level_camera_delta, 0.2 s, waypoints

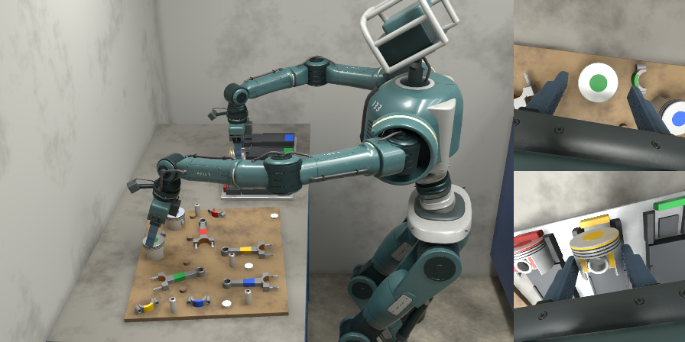R -95 946 1836, 0 100 -1, 8 1 100, 57. L -312 941 1394, -34 94 3, 8 0 100, 80. Base. Camera 1025, -2 48 88, 100 4 0

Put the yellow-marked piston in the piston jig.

R500516501500500500490 L499523501
